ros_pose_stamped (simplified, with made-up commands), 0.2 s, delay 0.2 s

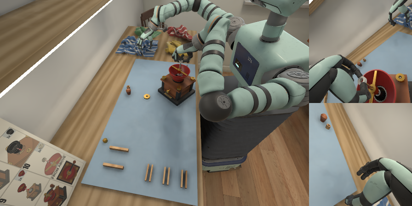R 569 -321 112, 0 0 -100, 97 25 0, 48, tips 13 9 105, 20 70 106, 5 70 105. L 425 -17 199, 1 -13 -99, -98 17 -4, 6, tips 14 -26 90, 15 -50 92, 5 -38 53. Camera 598 555 594, -6 -65 -76, -100 9 0
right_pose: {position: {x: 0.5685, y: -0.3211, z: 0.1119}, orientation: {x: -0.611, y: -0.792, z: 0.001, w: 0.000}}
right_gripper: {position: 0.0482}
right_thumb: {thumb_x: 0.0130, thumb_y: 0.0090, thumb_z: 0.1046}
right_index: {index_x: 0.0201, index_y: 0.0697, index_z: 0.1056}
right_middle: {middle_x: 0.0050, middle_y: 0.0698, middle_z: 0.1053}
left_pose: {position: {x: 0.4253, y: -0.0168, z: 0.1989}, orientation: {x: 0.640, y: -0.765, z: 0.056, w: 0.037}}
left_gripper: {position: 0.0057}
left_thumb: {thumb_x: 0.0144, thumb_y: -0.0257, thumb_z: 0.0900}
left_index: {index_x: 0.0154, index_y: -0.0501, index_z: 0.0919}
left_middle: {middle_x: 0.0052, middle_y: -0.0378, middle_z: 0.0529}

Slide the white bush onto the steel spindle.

right_pose: {position: {x: 0.5688, y: -0.3208, z: 0.1119}, orientation: {x: -0.611, y: -0.792, z: 0.001, w: 0.000}}
right_gripper: {position: 0.0483}
right_thumb: {thumb_x: 0.0130, thumb_y: 0.0091, thumb_z: 0.1046}
right_middle: {middle_x: 0.0050, middle_y: 0.0697, middle_z: 0.1054}
left_pose: {position: {x: 0.4260, y: -0.0154, z: 0.1850}, orientation: {x: 0.639, y: -0.765, z: 0.066, w: 0.027}}
left_gripper: {position: 0.0000}
left_thumb: {thumb_x: 0.0146, thumb_y: -0.0300, thumb_z: 0.0879}
left_index: {index_x: 0.0155, index_y: -0.0451, index_z: 0.0890}
left_middle: {middle_x: 0.0052, middle_y: -0.0378, middle_z: 0.0528}
